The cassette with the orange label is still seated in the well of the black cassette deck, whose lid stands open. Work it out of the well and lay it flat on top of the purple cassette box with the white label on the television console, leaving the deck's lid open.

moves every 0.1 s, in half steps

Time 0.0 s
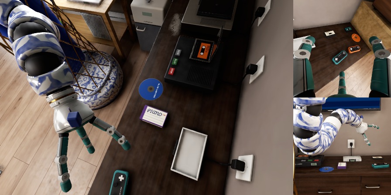C565 R456595253534555424407510466142t500418647i571541647m429541647e398587355

R499498503t500501500i499499500m501499500
Rt500501499i495497500m504498500
Ri482489505
Rt500503500i482490505m505497501
Rt500505501i482490504m506497501
Rt500506501i481490502m506496501
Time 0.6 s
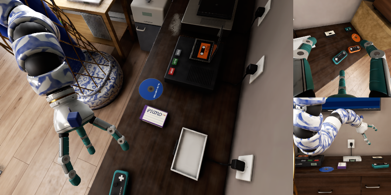C565 R456595253534555424407510466124t500423647i551529652m436537648e398587355

Rt500506501i481489501m505497500
Rt500506500i482489499m505497499
Rt500506500i482489497m505497499
Rt500507500i482490496m506497499
Rt500509500i482490495m506497500
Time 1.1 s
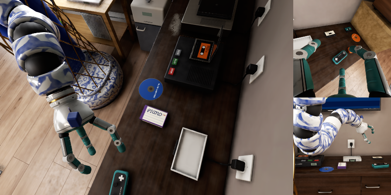C565 R456595253534555424407510466090t500433647i524514649m445532647e398587355

Rt500509500i483490494m504498500
Ri484490493
Rt500503499i484491491
Ri485491490
Ri486492490
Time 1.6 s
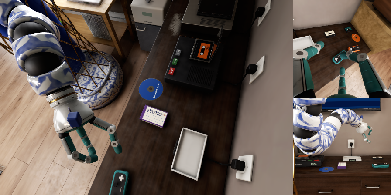C565 R456595253534555424407510466064t500441646i500500638m448530647e398587355

R499496503
R498494505
Ri498499498
hold
hold
R501498504
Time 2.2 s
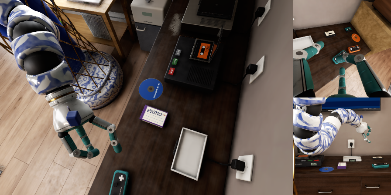C565 R456595254534555424407510466069t500441646i493496632m448530647e398587355

R505500513499496503500
R514502527500492506500
R523506545500484511500
R534510562501480515500
R546514581500472517500
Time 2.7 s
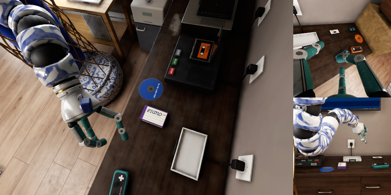C565 R461596262537558427410504457069t500441646i493496632m448530647e398588357

R555518595501468521500
R559520604500464522500e497504525
R562520607500464522500e498504522
R564520606499462520500
R564520606499462520500
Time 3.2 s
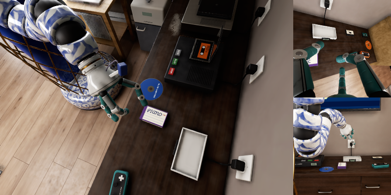C565 R475601284545564438425490435069t500441646i493496632m448530647e397589363

R564522606499462520500
R566520606498462518500
R567520603497464516500
R567520603497464514500
R567522603497464514500
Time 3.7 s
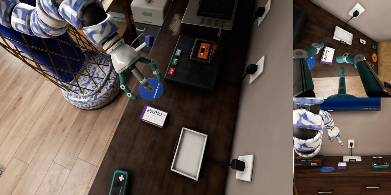C565 R489606307552569450447480418069t500441646i493496632m448530647e400589369

R569522604498464511500e523500517
R571522602497464510500
R571522602497464510500
R573522601495466508500
R573522601495468508500
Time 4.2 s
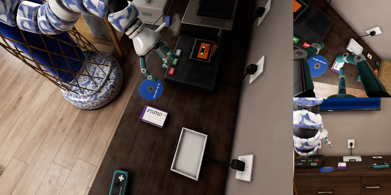C565 R505612329557572462472473408069t500441646i493496632m448530647e406589374

R574526598496468506500
R574526598496470506500
R575526596496470506500
R577526595496472506500
R580526592497474503500
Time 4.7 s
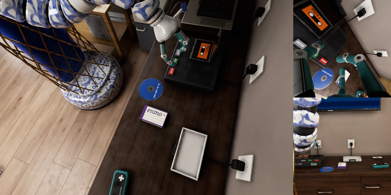C565 R522618350561574472494469405069t500441646i493496632m448530647e416587381

R579530590496478501500
R573526579498482501500
R563522566498486501500
R550516547500490500500
R537514535500492500500
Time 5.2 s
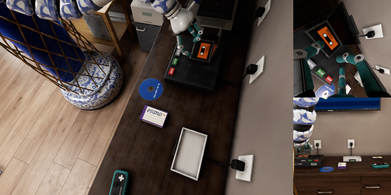C565 R537624365563575477505467406069t500441646i493496632m448530647e427585387

R524506523
R516502515
hold
hold
hold
hold
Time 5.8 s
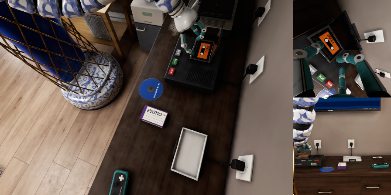C565 R540625367563574478507467406069t500441646i493496632m448530647e430584388

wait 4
R506504504
R515510507
R527518509
R534526511500502500500
R539528513
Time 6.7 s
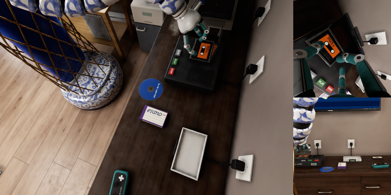C565 R544628369563574478506467406069t500441646i493496632m448530647e433583388

R539530513500502500500
R530530512
R518532508500502500500
R506532504
R503524503
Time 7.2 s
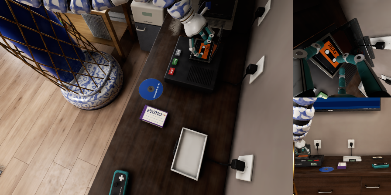C565 R550636370562575477505467406069t500441646i493496632m448530647e439582388

R501520502
R498516501
R498510501
Rt500499501
Rt500497501m499500499
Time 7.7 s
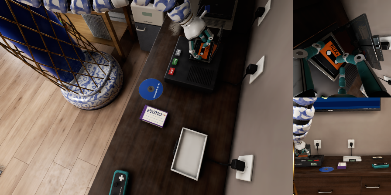C565 R550639370563574477505467406067t500442646i493496632m449530647e439583388

R500502500t500495501m498499499
Rt500493500m496500499
Rt500490499m495500499
Rt500488498m493501499
Rt500505500m505496500
R500502504t500520499m511494500
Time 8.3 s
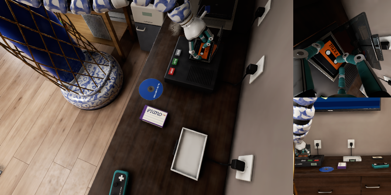C565 R550639370563575477505467406067t500441647i493496632m450528646e439583388

hold
Rt500516500m510492500
Rt500512500m508487500
hold
Rt500511499
R498498501
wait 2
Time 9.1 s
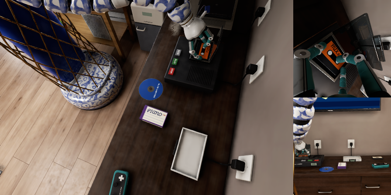C565 R550640371563575477505467406064t500447648i493496632m451532646e439583388

R498496501
R498492501
R500486500
R501482502
R499480503
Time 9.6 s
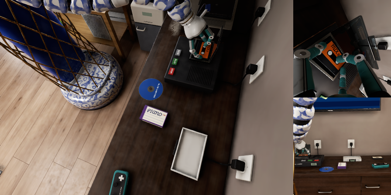C565 R550637370563574477505467406064t500447648i493496632m450532646e439583388

R499476503
R498474501
R498472501
R501478502
R501484502
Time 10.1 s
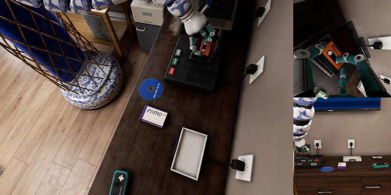C565 R550633370563575477505467406064t500447648i493496632m450532646e439581388

hold
hold
hold
R485492499500504500500
R471486496500510500500
R457482488500518500500
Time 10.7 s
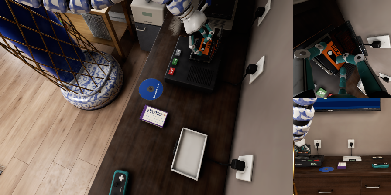C565 R548631370562574476503467406064t500447648i493496632m450532646e438581389

R450484481500526500500
R448484470498534501500
R452484463498542501500
R457488459498546501500
R464490456498548501500
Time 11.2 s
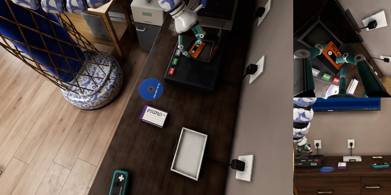C565 R538628363555574462480467408064t500447648i493496632m450532647e433583393

R467492453498550501500
R471494453498550501500
R473496452500550500500
R476498454500548500500
R476498454500548500500
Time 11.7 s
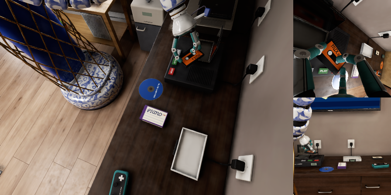C565 R531627352537574445448467421064t500447648i493496632m450532647e438580394

R477498451498548501500
R474498448499548503500
R475498445500546500500
R470502443500546500500
R467506440501548502500
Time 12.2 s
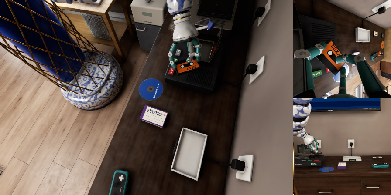C565 R525628340516574435424467444064t500447648i493496632m450532647e448574392

R468504437500548500500
R464504432500548500500
R456510429501548502500
R455508427500546500500
R455512432502542499500
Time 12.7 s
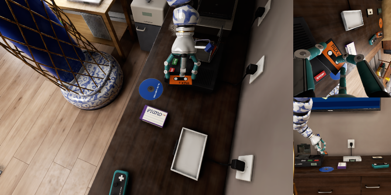C565 R516630325491574433409467475064t500447648i493496632m450532647e458567383

R457512437502534499500
R463510448502528499500
R472508459500520500500
R482504475500514500500
R488502485500508500500
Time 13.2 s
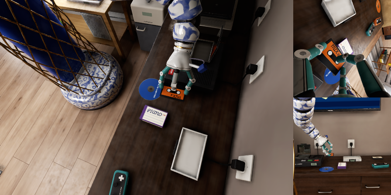C565 R509633314479574436406467493064t500447648i493496632m450532647e461564374

hold
hold
hold
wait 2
R488502492500502500500
R476506481
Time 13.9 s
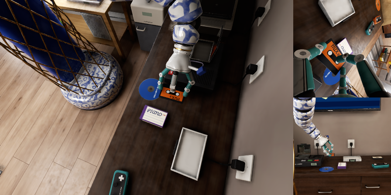C565 R508633312477574437406467495064t500447648i493496632m450532647e461564373

R457514465
R444518455500504500500
R433522446
R431524447498504501500
R437520451498504501500
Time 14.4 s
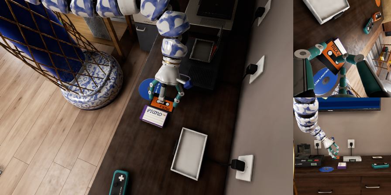C565 R496637303476575438406467497064t500447648i493496632m450532647e451573367

R443524457
R457524465
R469528475500502500500
R480530486
R490532495
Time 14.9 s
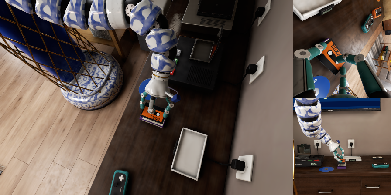C565 R487644295474574438406467499064t500447648i493496632m450532647e444579362

R496526500
R499518503
R501510502
R501506502
hold
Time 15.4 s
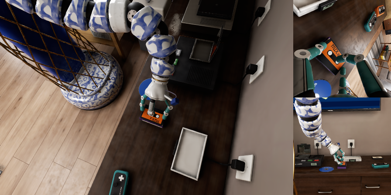C565 R487648295474574438406467499064t500447648i493496632m450532647e444580361

hold
hold
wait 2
R499500503
hold
R499502503
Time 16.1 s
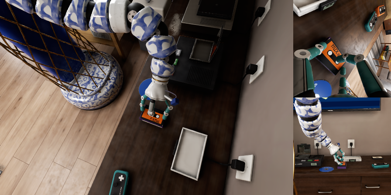C565 R487649295474574438406467499064t500447648i493496632m450532646e444580361

hold
R499498503
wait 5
R500494500t500504499i510506506m508492500
R500492500t500492499i548528516m498497501
R500488500t500476498i563537515m486503500
R499484503t500467497i563536510m473510499
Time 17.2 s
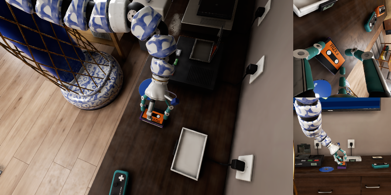C565 R487648295474574438406467499086t500439647i527516648m448530647e444580361

R499480503t500477499i543525499m479511499
R499474503t500492500i523513496m490507499
R500466504t500501501
R501458508m502500500
R501448515
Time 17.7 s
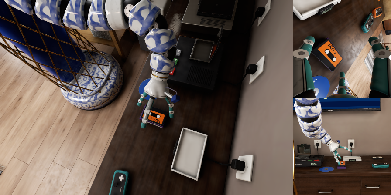C565 R487642295475575438406467499142t500417646i570540647m428541647e443579362

R506440521
R511432528
R511430534
R510432537
R512438538
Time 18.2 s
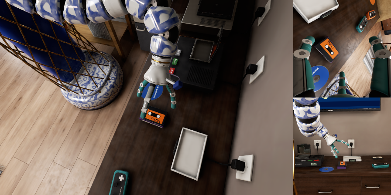C565 R489628301475575438405467499142t500417646i570541647m429541646e444575366

R511448534
R508460527
R507472519
R503484514
R501492508
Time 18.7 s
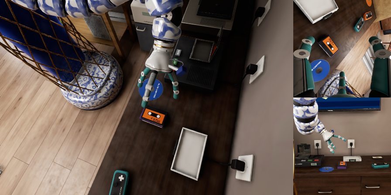C565 R491620306475574438406467499142t500417646i570541647m429541646e447572370

hold
hold
hold
hold
hold
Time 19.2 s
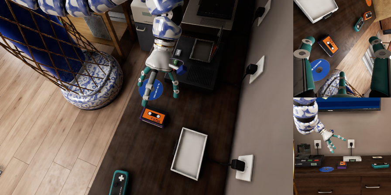C565 R491620307474574438406467499142t500417646i570541647m429541646e447572370

hold
hold
hold
hold
hold
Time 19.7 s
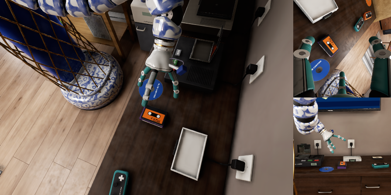C565 R491620307474574438406467499142t500417646i570541647m429541646e447572370

done
